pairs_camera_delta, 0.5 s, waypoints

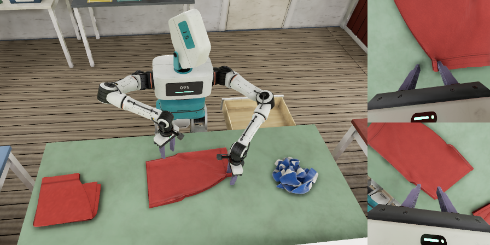R -84 155 1406, -1 66 75, -69 54 -48, 54. L 256 298 1474, -1 65 76, -14 -75 65, 60. Base. Camera 2125, 1 -66 -75

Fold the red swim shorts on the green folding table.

R: position x=+11 y=-16 z=+18 rotation rx=+0.2 ry=+7.3 rz=+8.3 | L: position x=+3 y=+20 z=-23 rotation rx=-0.1 ry=+0.2 rz=+0.1 grip=-1 | base forward=+0 left=+0 turn_left=+0.0
